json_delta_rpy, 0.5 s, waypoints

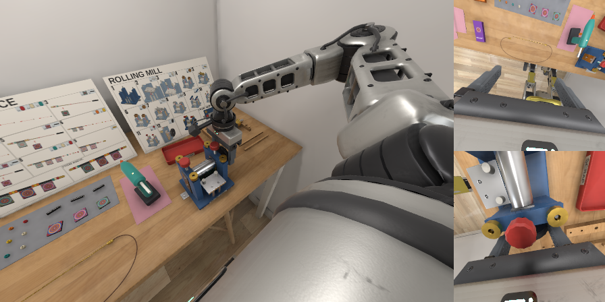R 375 -267 87, 0 1 -100, 100 0 0, 68. L 342 207 351, 0 0 -100, 0 -100 0, 110. Base. Head -40 46. Camera 102 -51 465, 53 -45 -72, -64 -77 0

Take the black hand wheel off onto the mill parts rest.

{"right": {"position": {"x": -0.6, "y": -26.7, "z": 0.3}, "rotation": {"roll": -0.2, "pitch": -0.1, "yaw": -0.1}, "grip": 0.53}, "left": {"position": {"x": 0.5, "y": -0.1, "z": 0.3}}, "base": {"forward": 0.0, "left": -0.1, "turn_left": 0.0}}
